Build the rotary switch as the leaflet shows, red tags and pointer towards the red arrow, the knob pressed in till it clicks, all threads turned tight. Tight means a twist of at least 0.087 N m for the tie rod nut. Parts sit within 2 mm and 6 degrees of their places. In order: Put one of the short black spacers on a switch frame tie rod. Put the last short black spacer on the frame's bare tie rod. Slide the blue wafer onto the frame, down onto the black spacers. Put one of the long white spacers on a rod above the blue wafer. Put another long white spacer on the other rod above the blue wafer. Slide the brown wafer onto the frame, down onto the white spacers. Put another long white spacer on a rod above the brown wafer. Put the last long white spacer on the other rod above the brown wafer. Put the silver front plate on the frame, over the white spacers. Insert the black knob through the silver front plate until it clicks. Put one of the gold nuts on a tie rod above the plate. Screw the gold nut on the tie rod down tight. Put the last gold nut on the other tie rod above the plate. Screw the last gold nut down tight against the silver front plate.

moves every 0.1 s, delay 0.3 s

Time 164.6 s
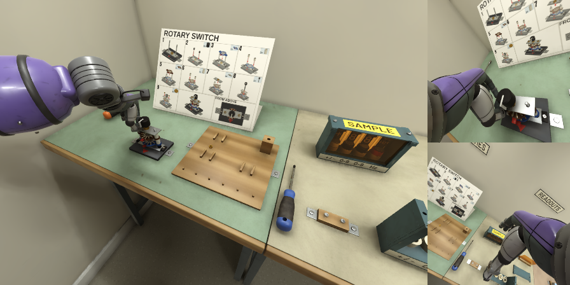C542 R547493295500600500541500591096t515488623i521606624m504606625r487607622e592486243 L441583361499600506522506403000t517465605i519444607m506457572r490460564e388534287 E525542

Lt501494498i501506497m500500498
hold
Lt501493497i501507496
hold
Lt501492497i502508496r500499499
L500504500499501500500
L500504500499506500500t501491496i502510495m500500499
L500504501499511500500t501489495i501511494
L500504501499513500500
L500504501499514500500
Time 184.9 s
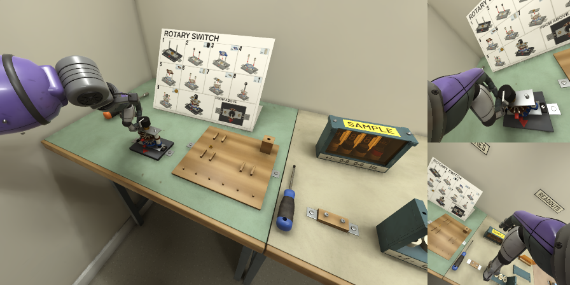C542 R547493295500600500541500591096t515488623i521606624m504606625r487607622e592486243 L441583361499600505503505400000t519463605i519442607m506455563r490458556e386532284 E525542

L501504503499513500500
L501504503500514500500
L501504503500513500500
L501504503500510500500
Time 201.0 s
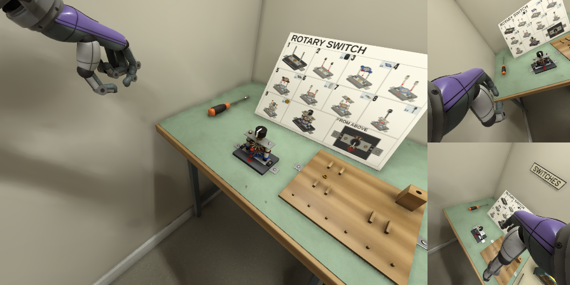C542 R535500297478597494529512595072t515488623i515605624m506544575r490540567e594490245 L455541333500600500452500412006t518469607i518437608m506457574r490460566e384526280 E525542

R456504494488493536500e509526508
R458497492485495540500e510529507
R460488492482497543500e510532507
R467479494479499545500e510533505
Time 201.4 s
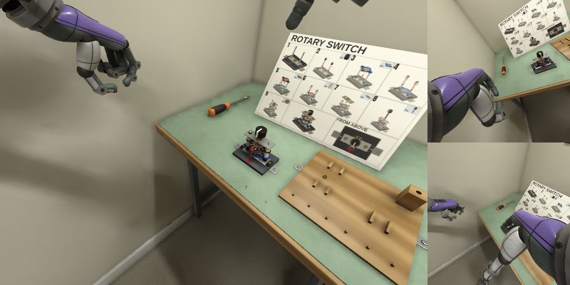C542 R520504297448583481511529595072t515488623i515605624m506544575r490540567e597498249 L455541333500600500452500412006t518469607i518437608m506457574r490460566e384526280 E525542

R475472497475501546500e509534504
R486466504471503548500e508535503
R499460512466506549500e507537502
R513458522461507549500e507534499
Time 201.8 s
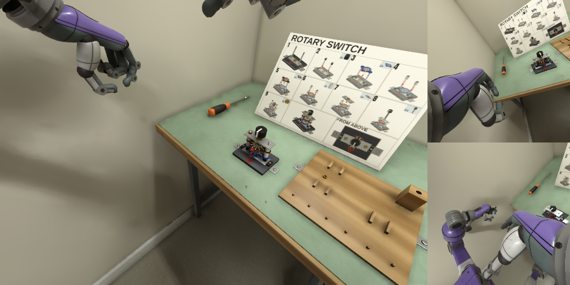C542 R501496292411525461479553582072t515488623i515605624m506544575r490540567e600510252 L455541333500600500452500412006t518469607i518437608m506457574r490460566e384526280 E525542

R525459531454507550500e506529497
R535465540449506549500e506524495
R542477546447505546500e505517494
R546492551445504545500e505516494
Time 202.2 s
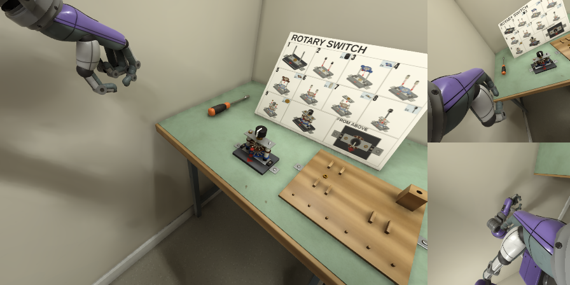C542 R502476299419446477443561555072t515488623i515605624m506544575r490540567e603523252 L455540333500600500452500412006t518469607i518437608m506457574r490460566e384526280 E525542

R547511553444504543500
R544531551444503539500
R542545546444503538500
R540560541442505538500e504510493
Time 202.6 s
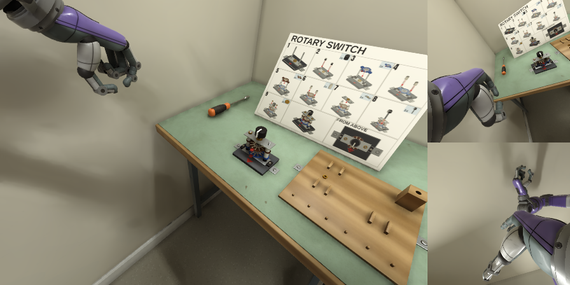C542 R518467318463413532413545521072t515488623i515605624m506544575r490540567e605531250 L455541333500600500452500412006t518469607i518437608m506457574r490460566e384526280 E525542

R537570531442507537500e504508493
R534579520442509538500e505504491
R532582507443511537500
R527577494447513535500
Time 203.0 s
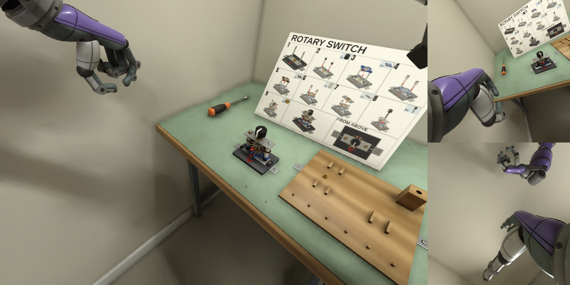C542 R540490342508468594400496507072t515488623i515605624m506544575r490540567e607535247 L455540333500600500452500412006t518469607i518437608m506457574r490460566e384526280 E525542

R524574483449516532500e506500489
R521565476454518528500e506497489
R520557472458519524500
R519549471463519520500
